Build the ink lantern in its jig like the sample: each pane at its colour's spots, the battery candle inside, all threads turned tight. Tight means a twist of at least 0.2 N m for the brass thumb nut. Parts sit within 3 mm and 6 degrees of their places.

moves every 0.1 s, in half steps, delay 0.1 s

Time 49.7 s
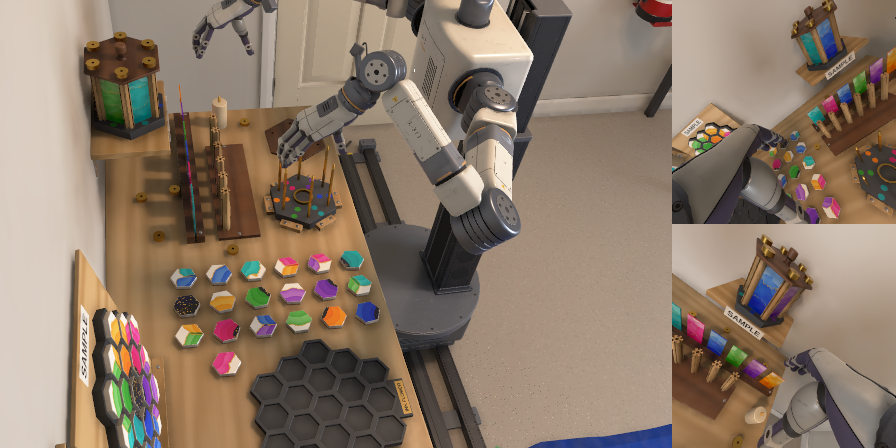C548 R458734589500600500402500478096t515488623i521606624m504606625r487607622l472604602e497722668 L511723497500600500598500521096t515512623i521394624m504394625r487393622l472396602e588717455

hold
B500505500
B500517500
B500534500
B500548500
B499554500
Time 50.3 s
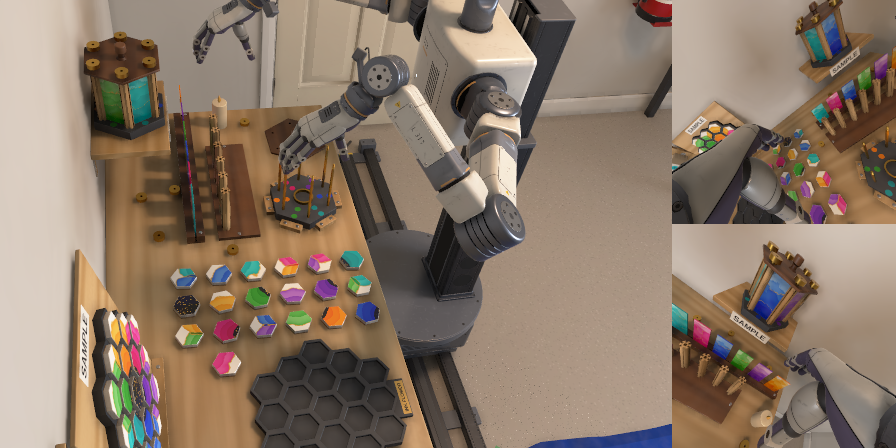C548 R459734585500600499402500478096t515488623i521606624m504606625r487607622l472604602e499722662 L512722492500600499598500521096t515512623i521394624m504394625r487393622l472396602e589717448

B499553500
B500544499
B500530499
B500513500
hold
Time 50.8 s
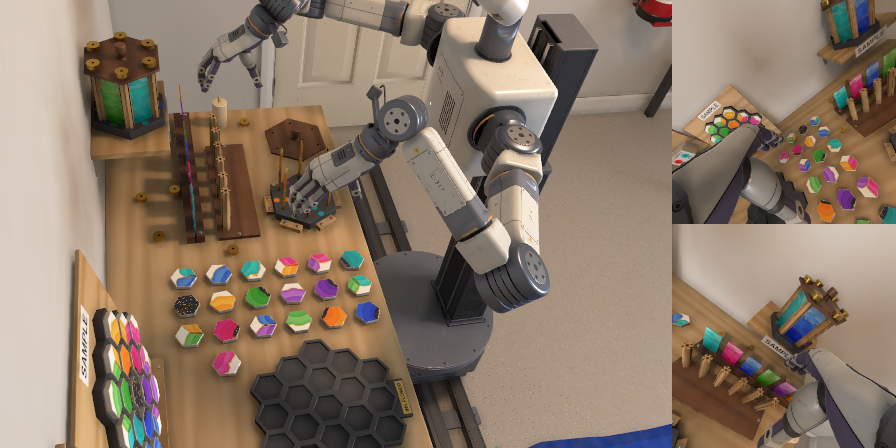C548 R465733559500600500402500479096t515488623i521606624m504606625r487607622l472604602e504722638 L518723466500600501598500521096t515512623i521394624m504394625r487393622l472396602e595717425

hold
hold
hold
hold
hold
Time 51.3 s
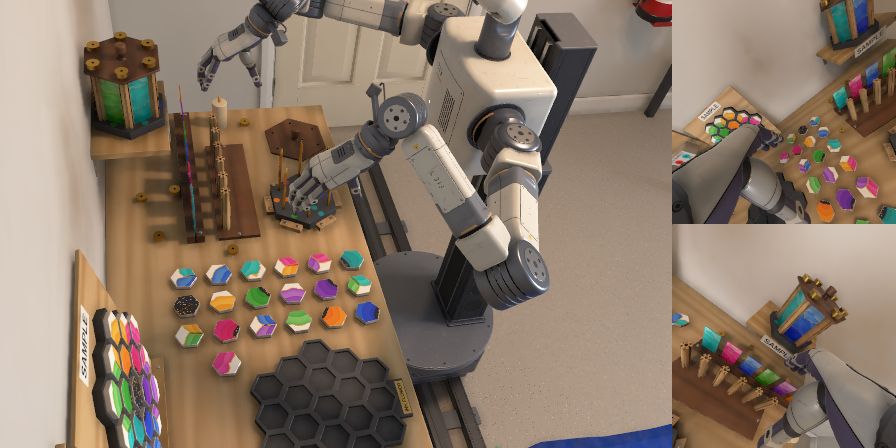C548 R465734559500600500402500478096t515488623i521606624m504606625r487607622l472604602e504722638 L518723467500600500598500521096t515512623i521394624m504394625r487393622l472396602e595717425

hold
hold
hold
R503502497497500499500
R506508493492500495500
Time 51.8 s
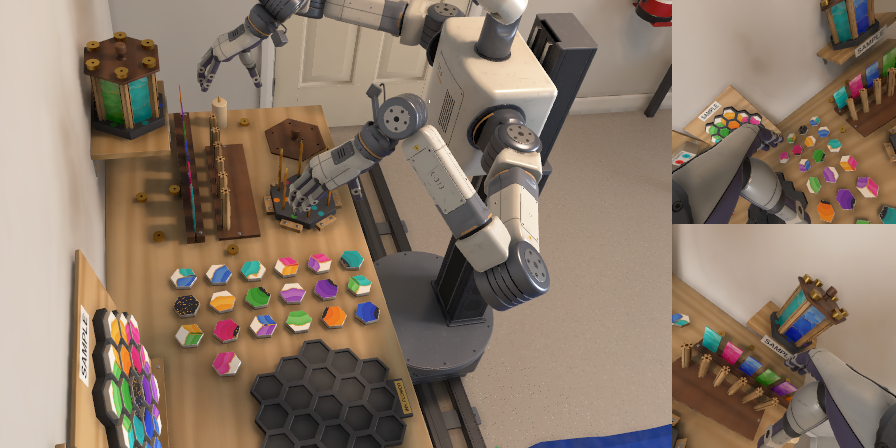C548 R465734559500600500402500478096t515488623i521606624m504606625r487607622l472604602e504722638 L518723467500600500598500521096t515512623i521394624m504394625r487393622l472396602e595717424

R509512490486500491500e502508510
R511518485481498484500e504510516
R516518481475498480500e505512518
R522520474469500475500e506520521
R530518471461502470500e509526522 Le502500499
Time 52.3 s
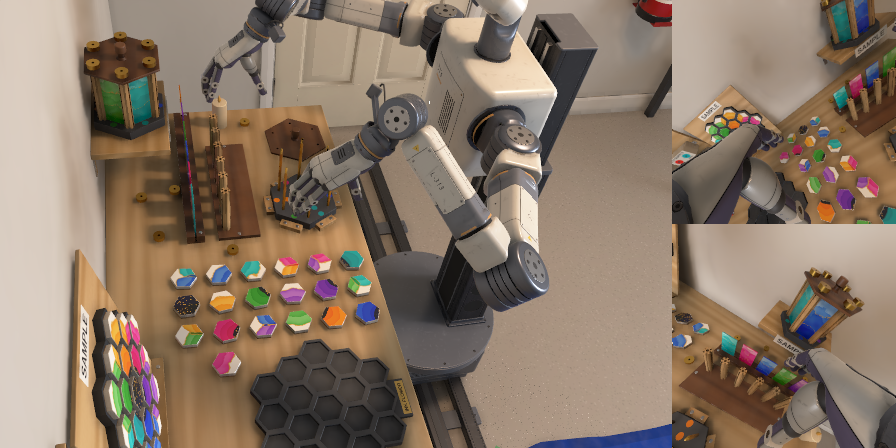C548 R469737555512598485403508477096t515488623i521606624m504606625r487607622l472604602e505724640 L518723467500600500598500521096t515512623i521394624m504394625r487393622l472396602e595718424

R535512467456504463500e509530524
R539506468452506459500e513532527
R543498466447510452500e513532529
R545482466442512445500e516526537
R545468467440516439500e518530536
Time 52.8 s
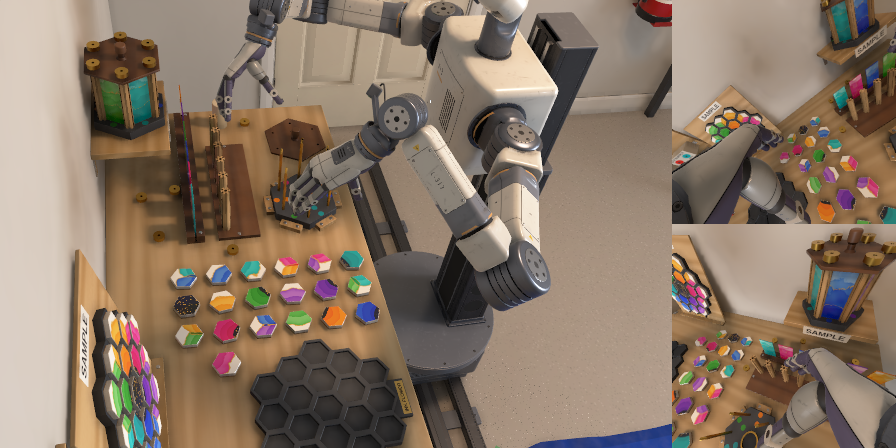C548 R480738545541574447409532474096t515488623i521606624m504606625r487607622l472604602e507731647 L518723467500600500598500521096t515512623i521394624m504394625r487393622l472396602e595717424

R544448470437518432500e518522536
R542434475436520422500e520522535
R536418482436522413500e520518535
R525402488437524404500e519512531
R514398497438524395500e519508531
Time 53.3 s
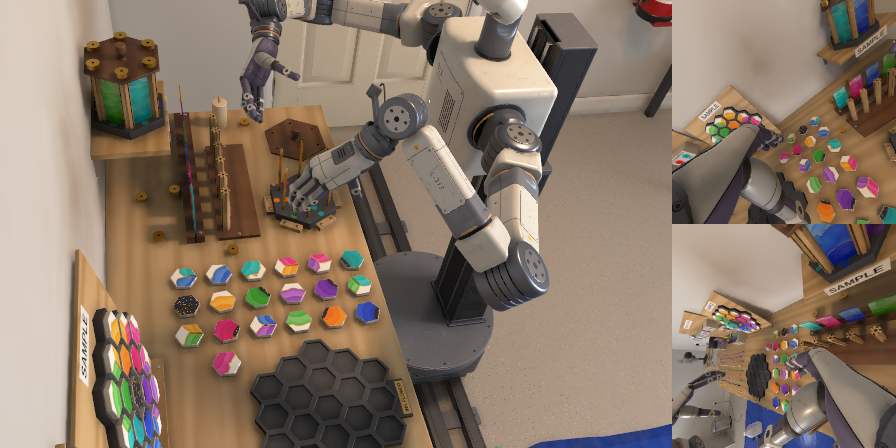C548 R490719537555503416436567461096t515488623i521606624m504606625r487607622l472604602e512737655 L518722467500600500598500521096t515512623i521394624m504394625r487393622l472396602e595717424

R498398507442520388500e518504530
R483402517442518379500e517500528
R466414528446516371500e517500528
R452434536448516366500e517496528
R436454544449514361500e517494528
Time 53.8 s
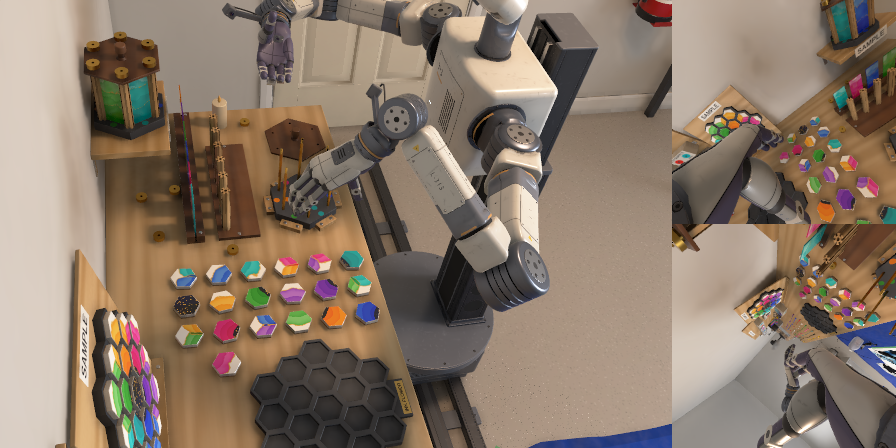C548 R486695540509434425497575434096t515488623i521606624m504606625r487607622l472604602e516737663 L518723467500600500598500521096t515512623i521394624m504394625r487393622l472396602e595717424

R426478552449514361500
R420506559449516363500
R420530565450518365500
R426550569450522369500
R438568573449526374500
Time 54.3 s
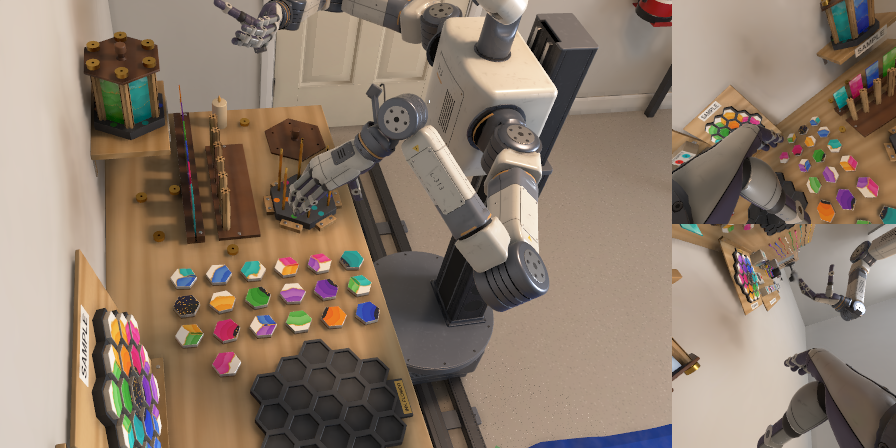C548 R463693557416460462541500409096t515488623i521606624m504606625r487607622l472604602e520734670 L518723467500600500598500521096t515512623i521394624m504394625r487393622l472396602e595717424

R454582576452530381500
R470592578454534387500e523490526
R488596575459538394500e524484529
R505594573463540403500e522482524
R520592569465542410500e521488522
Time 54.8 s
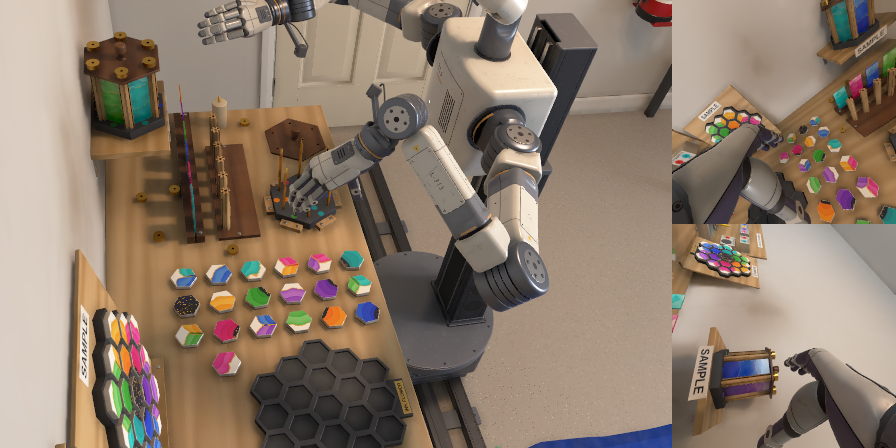C548 R454718577411544488485447417096t515488623i521606624m504606625r487607622l472604602e526732677 L518722467500600500598500521096t515512623i521394624m504394625r487393622l472396602e594718424

R532590567470542417500e524490523
R542582563474542422500e520490518
R549576560481542428500e521486520
R555568554486540437500
R557552547489538444500
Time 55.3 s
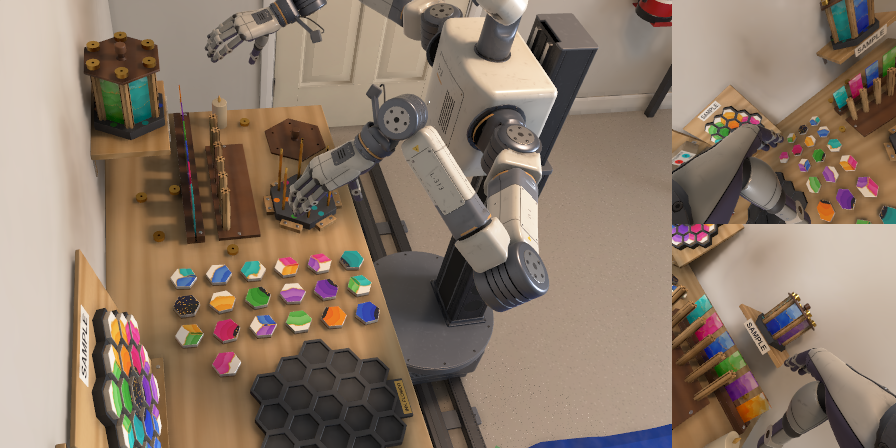C548 R465741593456590498426462445096t515488623i521606624m504606625r487607622l472604602e532730683 L518722467500600500598500521096t515512623i521394624m504394625r487393622l472396602e594718424

R555548543492536452500
R551538538495530459500
R545530532498526467500
R538522526500522472500
R531516520500516478500
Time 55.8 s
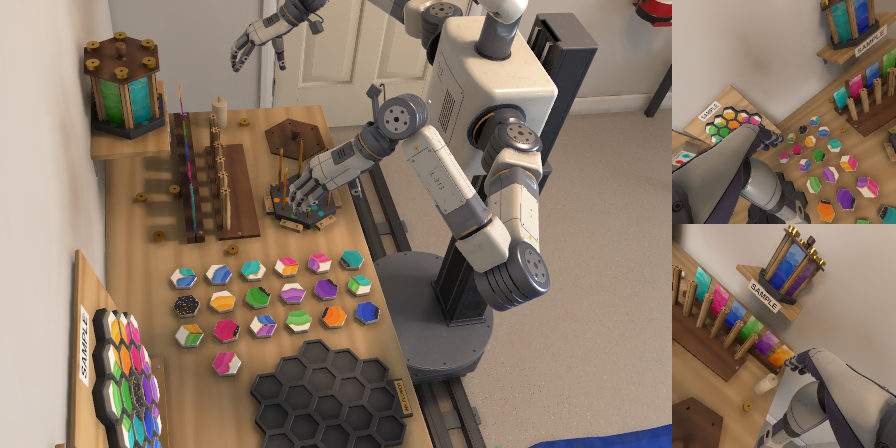C548 R479751603490600500405491470096t515488623i521606624m504606625r487607622l472604602e536728686 L518723467500600500598500521096t515512623i521394624m504394625r487393622l472396602e595717424

R523512515501512485500
R512508508501506491500
hold
R500500500
R500500500500500500500
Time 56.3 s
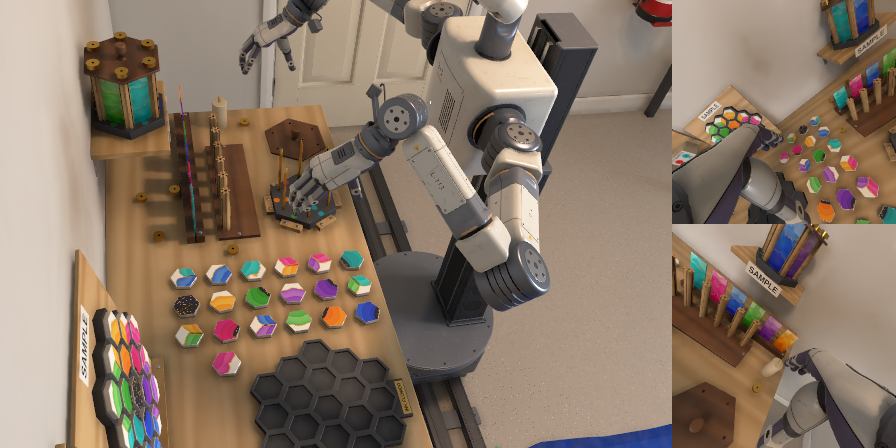C548 R483754606500600500403500477096t515488623i521606624m504606625r487607622l472604602e537728686 L518723467500600500598500521096t515512623i521394624m504394625r487393622l472396602e595717424

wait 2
Rm500499500
Ri498500500m500485500r500492501l500499501
Ri496500500m500453485r500462496l502480507
Ri495500500m501444465r502437471l505448499
Ri496500500m502456453r502445450l507437472
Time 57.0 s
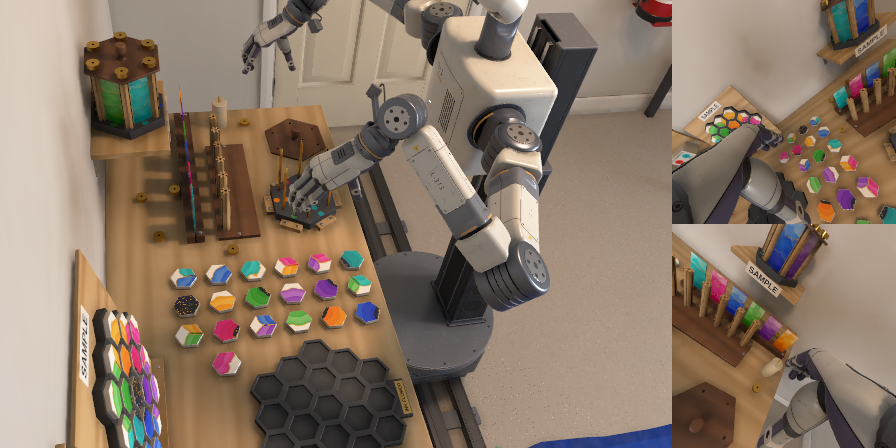C548 R483754606500600500403500477087t515488623i518605624m504575620r487583622l473593607e537728686 L518723467500600500598500521096t515512623i521394624m504394625r487393622l472396602e595717424

Rm502481463r502471450l505457453
Rr501494474l502484460
Rm501499493l500499483
Rr501500498l501500497
R491504499t500511501i500483501r500500496l501501497 L505500490
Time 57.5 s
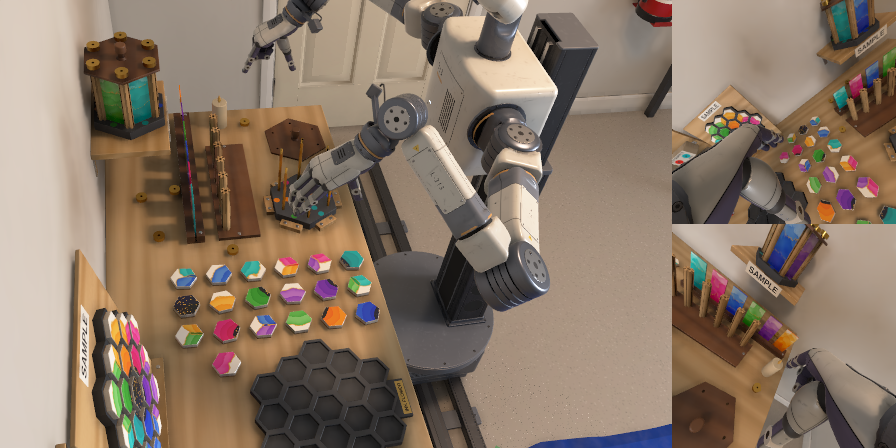C548 R483754606500600500403500477072t515488623i515605624m506544575r490540570l478538563e537728686 L518723467500600500598500521096t515512623i521394624m504394625r487393622l472396602e595717424

R475512497 L513500472
R450526492t500513501i500485501 L523500444
R422538487t500512500i500494500l500500499e469514475 L535500418
R407548487t500513500i500494500 L545500399
R405550487t500506500 L548500391
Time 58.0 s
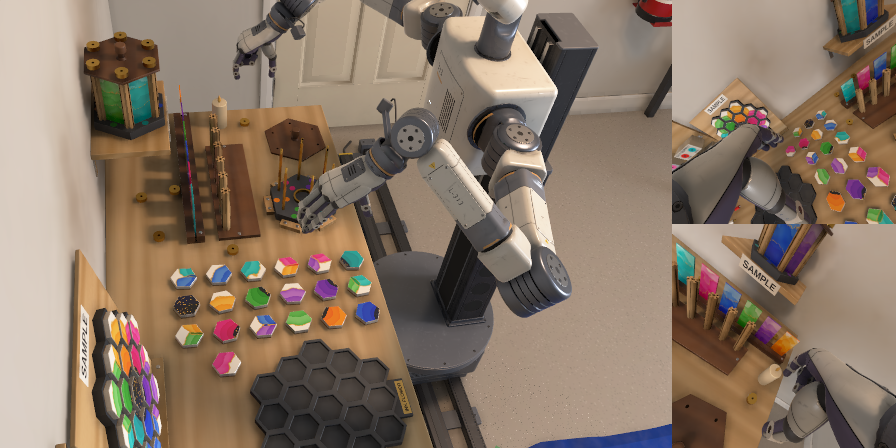C548 R472760604500600500403500477046t515504624i515587625m506544574r490540566l479539560e533730683 L523723454500600500598500521096t515512623i521394624m504394625r487393622l472396602e604719423

R417550489t500505500i500496500 L547500394
R431548492t500503500i500496500 L545498395
R450538493t501514499i501486499m500500498r500501498l500500498 L541500407
R466528496t500503500i500495500m500499500r500501500l500500499 L535500420
R482514498t500499500i500503500 L526500441
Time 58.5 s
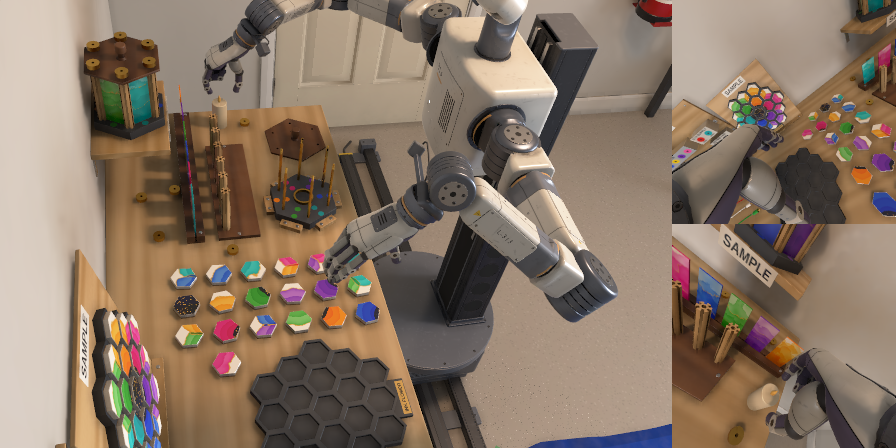C548 R455770602501600500403501477033t515513624i516579625m507544574r490540566l479539560e525735675 L533722431500600500598500521096t515512623i521394624m504394625r487393622l472396602e624720424

R491506499l501500501 L518500459
Ri499505500m500500501r500500501 L510500477
hold
hold
hold
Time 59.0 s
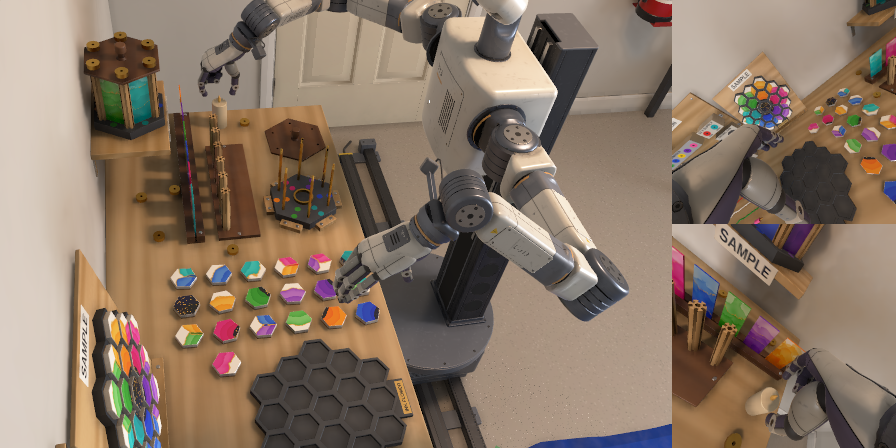C548 R453772601500600500403500477035t515512624i515581625m506543574r490540566l479539560e524736674 L538722422500600500598500521096t515512623i521394624m504394625r487393622l472396602e629720425

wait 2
R500514500t500501500
R500528500t500503500i500498500
R503542501t500501500i500499500
R503544501t499501500
R503538501500502500500i500499500
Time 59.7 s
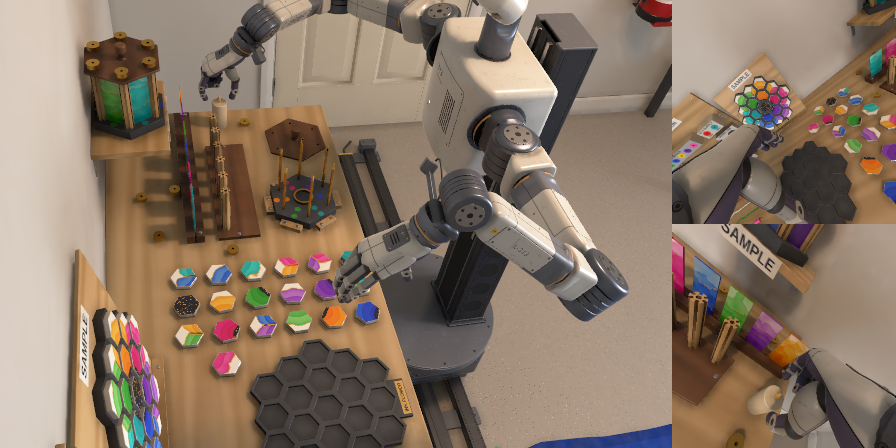C548 R453776601500600500403500477032t515514624i515580625m506543574r490540566l479539560e525738675 L538722422500600500598500521096t515512623i521394624m504394625r487393622l472396602e629720425

R500526500
R499514498
hold
hold
Rt500506500i500494500
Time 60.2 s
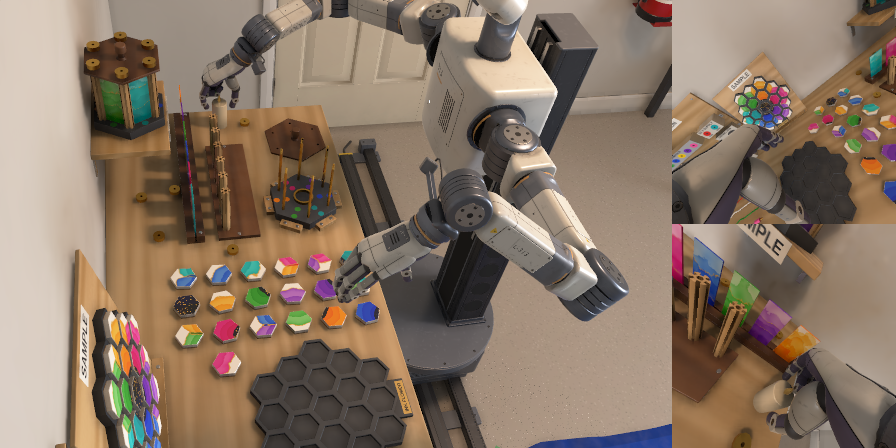C548 R453782601500600500402500478032t515514624i515579625m506543574r490540566l479539560e526740675 L537722422500600500598500521096t515512623i521394624m504394625r487393622l472396602e629720425

Rt500502500i500498500
Rt501506500i501494500m500500499r500500499l500500499
Ri500495500m499500500r500499500l500499500
Rt500504500l500499500
Rt500504500i500496500l500500501
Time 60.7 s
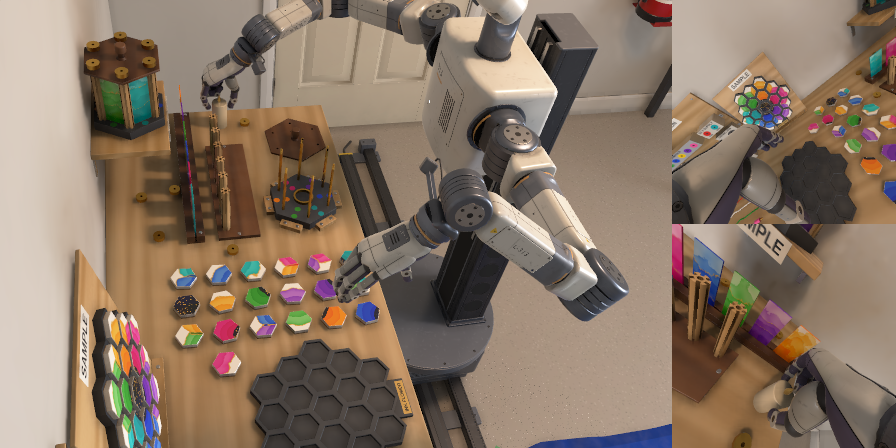C548 R453782601500600500402500478024t515519624i515573625m506543574r490540566l479539559e526740675 L537722422500600500598500521096t515512623i521394624m504394625r487393622l472396602e629720425

Rt500504500i500496500
Rt500501500i500498500r500501500l500501500
Rt501506499i501493499m501500499r500501498l500500498
Rt501512497i501488497m501500497r500500497l501500497
R500498500t501514497i502486497r500500497l501500497
R500482500t501515497i502485497m500500497r500500497l501501497e499486503
R503462497m500500497r500500497
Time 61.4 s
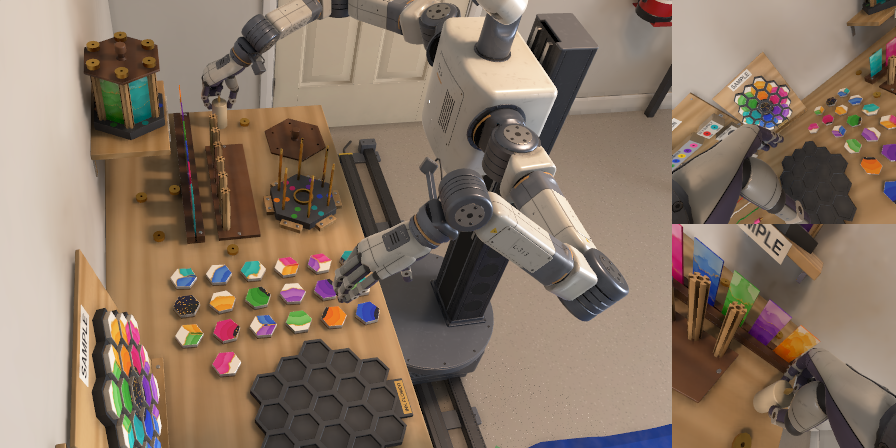C548 R453782601500600500402500478019t515522624i516570625m507543572r490540563l479539557e526740675 L537722422500600500598500521096t515512623i521394624m504394625r487393622l472396602e629720425

R513438484m500500497r500500497l501500498
R528426468m500500497r500500497l500500498
R544418447
R554424434i501486496m500500497r500501497l500500498
R563428424499502498500
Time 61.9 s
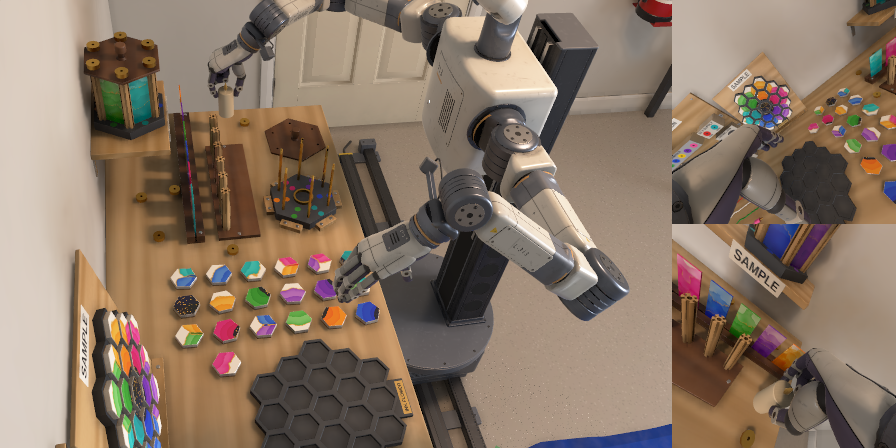C548 R459766594500600500402500478019t515522624i516570626m507543567r490540559l479540554e523735673 L537722422500600500598500521096t515512623i521394624m504394625r487393622l472396602e629720425

R565434424m500500497r500501498l500501498e460474453
R566436421e458468446
R567436418500500500500 Le500502500
R567438418m500501499r500501499l500501499
R569442418500502500500
